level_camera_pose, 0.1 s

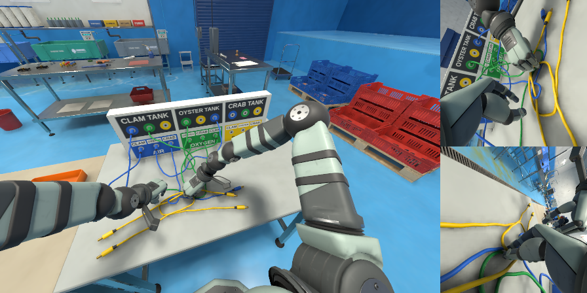R -113 551 317, -18 97 18, -80 -4 -60, 0, tips 12 33 106, 13 47 106, 5 37 62, -8 34 55. L -217 486 272, -23 97 13, -39 3 -92, 8, tips 13 -25 104, 13 -53 105, 5 -37 63, -8 -34 55. Base. Head -27 41. Camera 1369, 0 66 75, 100 0 0
R472638329482597518420496440000t500500500i500500500m500500500r500500500 L446622318477597513461503408008t500500500i500500500m500500500r500500500 B500500500 E500500

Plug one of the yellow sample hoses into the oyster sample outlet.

Rt502520493i504481492m500500497r500500497 L446622318477596513461503408008
